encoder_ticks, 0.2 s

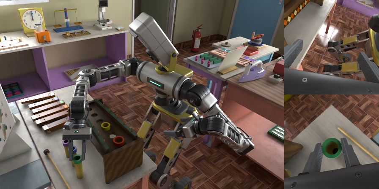R joints 90 14 -85 66 -95 56 5, 623 34 878, 42 46 -78, 74 -67 0, 37. L joints -9 57 41 131 -47 97 -42, 245 239 948, -1 -85 -52, -100 -1 3, 110. Torso joints 265. Base. Camera 921 652 1599, -62 -57 -53, -69 72 4
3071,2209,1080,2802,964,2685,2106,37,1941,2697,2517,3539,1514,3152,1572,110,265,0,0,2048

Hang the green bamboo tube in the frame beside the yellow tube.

3080,2208,1084,2800,969,2694,2105,0,1940,2696,2517,3539,1514,3152,1572,110,265,0,0,2048
